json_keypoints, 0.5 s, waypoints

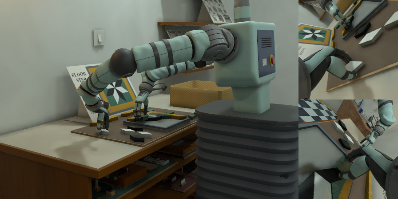R 473 47 52, 0 0 -100, 0 100 0, 40, tips 12 12 105, 20 65 105, 5 65 105. L 518 270 30, 0 0 -100, -26 97 0, 37, tips 13 -15 104, 20 -64 105, 6 -64 106. Base. Camera -441 1390 423, 54 -83 -18, -84 -54 0
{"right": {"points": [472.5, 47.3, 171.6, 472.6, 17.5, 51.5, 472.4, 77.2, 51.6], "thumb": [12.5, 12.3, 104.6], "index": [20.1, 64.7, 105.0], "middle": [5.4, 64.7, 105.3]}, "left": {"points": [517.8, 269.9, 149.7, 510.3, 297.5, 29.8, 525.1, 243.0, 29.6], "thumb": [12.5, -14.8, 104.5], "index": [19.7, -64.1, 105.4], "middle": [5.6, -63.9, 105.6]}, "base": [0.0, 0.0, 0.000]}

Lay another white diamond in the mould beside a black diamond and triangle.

{"right": {"points": [472.6, 47.2, 171.8, 472.7, 14.4, 51.8, 472.5, 80.2, 51.9], "thumb": [12.5, 9.0, 104.7], "index": [20.3, 67.9, 105.2], "middle": [5.5, 67.9, 105.6]}, "left": {"points": [517.7, 269.8, 149.7, 513.2, 286.5, 29.8, 522.1, 253.8, 29.7], "thumb": [12.6, -17.5, 104.6], "index": [19.7, -55.7, 105.4], "middle": [5.7, -57.5, 105.4]}, "base": [0.0, -0.1, 0.000]}
